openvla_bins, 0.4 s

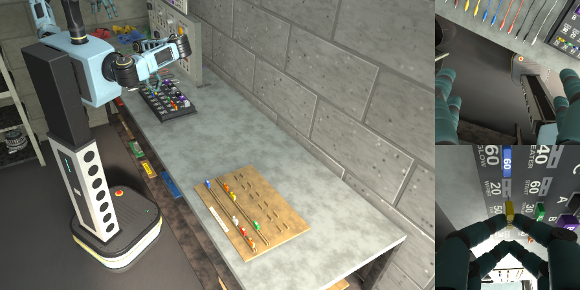R -320 -284 1739, 26 93 26, 87 -34 36, 1, tips 18 -6 129, 19 11 130, -19 6 130, -19 -3 130. L -578 -676 1737, -1 78 62, 82 37 -44, 112, tips 19 66 131, 19 -66 131, -19 -66 131, -19 66 131. Base. Camera 1828, 1 -78 -63

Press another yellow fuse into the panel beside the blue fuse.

128 128 128 129 128 128 0 128 128 129 128 128 127 128 128 128 128 128 128 128 128 128 128 128 128 255 128 128 128 128 128 128 128 128 128 128 128 128 128 128 128
